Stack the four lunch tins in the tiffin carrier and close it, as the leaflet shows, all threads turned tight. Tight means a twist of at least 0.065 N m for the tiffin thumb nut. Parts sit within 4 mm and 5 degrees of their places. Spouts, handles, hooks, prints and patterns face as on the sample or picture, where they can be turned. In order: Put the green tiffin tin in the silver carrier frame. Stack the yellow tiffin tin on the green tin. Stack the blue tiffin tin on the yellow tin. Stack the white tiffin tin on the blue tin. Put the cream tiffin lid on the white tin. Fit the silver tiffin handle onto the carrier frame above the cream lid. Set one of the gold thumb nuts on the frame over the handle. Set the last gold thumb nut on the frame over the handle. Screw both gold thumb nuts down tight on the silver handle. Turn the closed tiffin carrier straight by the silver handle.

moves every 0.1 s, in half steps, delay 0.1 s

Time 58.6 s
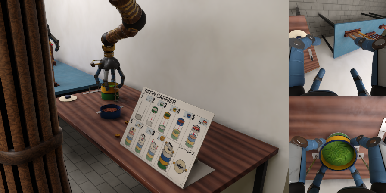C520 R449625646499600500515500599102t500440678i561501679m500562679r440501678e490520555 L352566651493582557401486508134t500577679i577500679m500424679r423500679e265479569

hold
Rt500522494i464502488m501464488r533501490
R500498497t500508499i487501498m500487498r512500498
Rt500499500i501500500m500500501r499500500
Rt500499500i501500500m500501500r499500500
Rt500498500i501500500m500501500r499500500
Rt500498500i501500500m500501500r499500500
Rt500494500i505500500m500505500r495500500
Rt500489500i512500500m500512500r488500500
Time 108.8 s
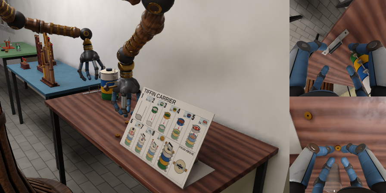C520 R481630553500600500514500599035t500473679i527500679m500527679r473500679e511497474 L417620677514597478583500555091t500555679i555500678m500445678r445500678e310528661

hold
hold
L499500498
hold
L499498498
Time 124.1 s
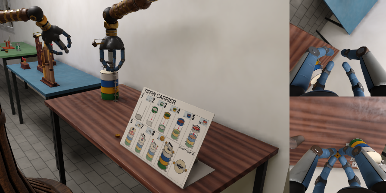C520 R457586614500600500504500600014t500482677i517500678m500516678r483499677e507487527 L370573673531579553436476573035t500526679i528500679m500472679r467500679e245519644

R465452583502494499500t501520487e468476584 L408498530500496516500t500495500i495500500m500505500r504500500
R465450583t501520487e466480578 L419498525501496514500t500495500i495500500m500505500r504500500
R467450582503496500500t501520487e461486576 L437498518500496510500t500495500i494500500m500505500r504500500
R468452581t501520487i470499480e459486573 L459498510501498507500t500495500i494500500m500506500r504500500
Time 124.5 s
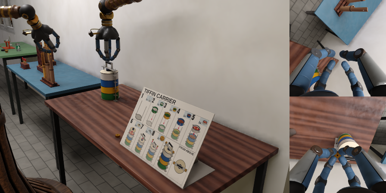C520 R449575633500600500500500600014t500482677i517500678m500516678r483499677e500482544 L352573679522581554436470571023t500519679i522500679m500477679r471500679e233510639

R468456584502496499500t501520487e453486575 L478498505501498504500t500495500i494500500m500506500r505500500
R466462585502494499500t501520487e447488577 L493498501500498503500t500495500i494500500m500506500r505500500
R468480578t501520487e448496569 Lt500495500i494500499m500506499r505500500
R475504564503496500500t501520487e453508557 Lt500495500i494500499m500506499r505500500
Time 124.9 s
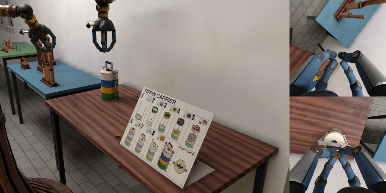C520 R442568652500600500497500600014t500482677i517500678m500516678r483499677e489479560 L349573680519582554436469570010t500513679i515500679m500484679r477500679e232508638

R482528544t501520487 Lt500495500i494500500m500506500r505500500
R489546525t501520488 Lt500494500i495500500m500505500r505500500
R495554512t501520487 Li493500499m500506500r505500500
R498558504t501520487 Lm500506499r505500500
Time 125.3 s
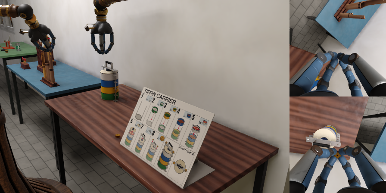C520 R438577659500600500496500600014t500482677i517500678m500516678r483499677e483485567 L349573680519582554436468570001t500509681i513499681m499489680r482500679e232508638

R500550500t501520487e488526507 L500498497i493501498r506500500
R500538497t501520487 Lt500497498r506500499
R500522497t502520487 Lr507500499
Rt502520487 Lr508500499
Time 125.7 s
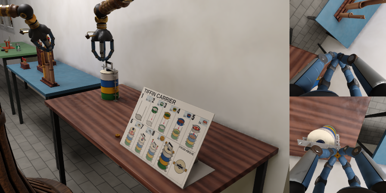C520 R438586660500600500496500600014t500482677i517500678m500516678r483499677e481489567 L349573680519582554436469570000t500509681i512499682m499490681r485500680e232508638

Rt502520487 Lt500497498i494500497
Rt502520487i470498479 Lt500495497i492500496m501506497r506500497
Rt502520487 Lt500494497i490500495m501508496r507499495
Rt502520487 Lt500494497m501509496
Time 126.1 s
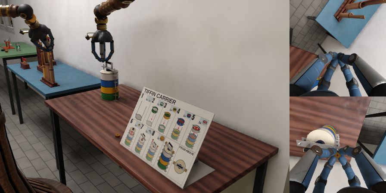C520 R438586660500600501496499600014t500482677i517500678m500516678r483499677e481490567 L349573680519582554436469570000t500510680i512499682m499490681r487501681e232508638

Rt502520487 Li490500494m501509495r508499495
R502498496t502520487 L502498496
Rt502520487 Lt500494497
Rt502520487r526501483 Lm500508495
Rt502520487 Li491499495r507499496
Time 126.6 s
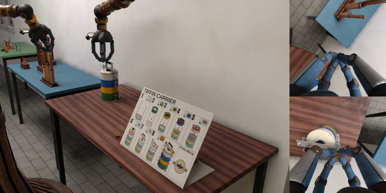C520 R439586660500600501496499600014t500482677i517500678m500516678r483499677e482490567 L349573680519582554436468570000t500509680i512499681m499491680r487501680e232508638

Rt502520487 Lm500508496
Rt502520487 Lt500495496m500508496
R499502496t502520487
R498506494t502520487 Lm500508496
R496508493t502520487 Lt500495497
R496508493t502520487 Li492499496
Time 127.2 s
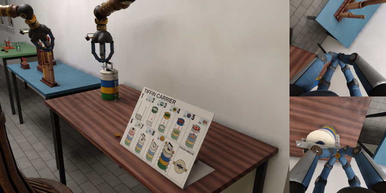C520 R438588659500600501496499600014t500482677i517500678m500516678r483499677e482490567 L349573680519582554436469570000t500509679i512499681m499490680r487501680e232508638

R499508496t502520487 Lm499507496
R502506499t502520487
R503504500t502520487 Lt500496498
R503504500t502520487 Li492498496r507500497
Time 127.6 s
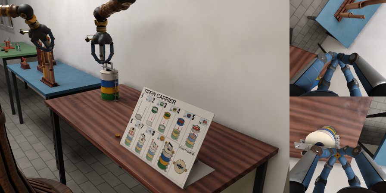C520 R438589659500600501496499600014t500482677i517500678m500516678r483499677e481492567 L349573680519582554436469570000t500509679i512499681m498490680r486501680e232508638

R504502499t502520487 Lt500496497r506500496
R503502497t502520487
R500504497t502520487 Li493499496
R500504497t502520487 Lm499506496
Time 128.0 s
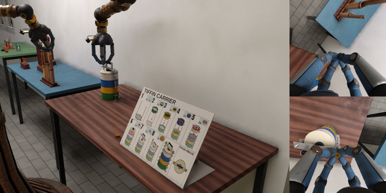C520 R439591660500600501496499600014t500482677i517500678m500516678r483499677e481492567 L349573680519582554436469570000t500510679i512499681m498491680r486501679e232508638

R500506497t502520487
R499508496t502520487
R499504496499504498500t502520487 Lr506500497
R499500496499508498500t502520487 Lm500506497
